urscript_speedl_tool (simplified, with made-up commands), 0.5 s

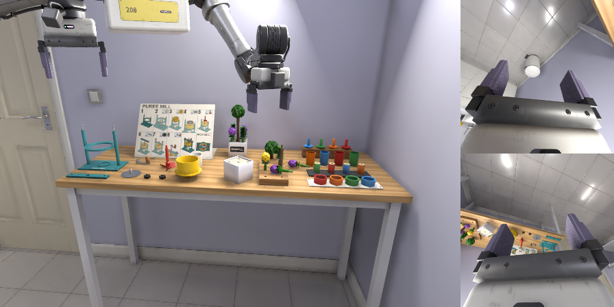R -331 26 631, 0 100 0, -91 0 -40, 94. L 108 129 784, 0 100 0, 92 0 40, 94. Base. Camera 503, 0 32 95, 100 1 0

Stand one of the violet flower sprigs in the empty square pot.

right: speedl(in_tool([0.000, 0.000, 0.000, 0.00, 0.00, 0.00]), a=5)
right: rq_move(0)
left: speedl(in_tool([0.065, 0.056, 0.065, -0.07, 0.00, -0.13]), a=5)
left: rq_move(109)
set_base([0.000, 0.000, 0.000])
